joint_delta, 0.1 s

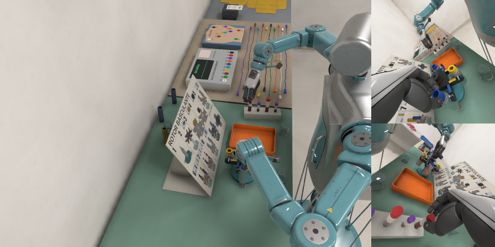R joints 59 75 -55 122 98 -56 -29, 414 -247 105, 1 3 -100, 39 92 3, 21, tips 15 29 124, 24 65 125, 6 66 125. L joints 77 67 -68 128 95 -59 -16, 398 174 142, 0 -4 -100, -29 96 -4, 16, tips 15 -30 124, 23 -62 125, 6 -60 125. Torso joints 270. Base. Camera 376 916 1020, 22 -70 -68, -97 -25 -6

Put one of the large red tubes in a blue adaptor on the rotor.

R501500500500500500501493t500503500i500495500m500496500 L486500494499486512495485t500490497i499506498m500505498
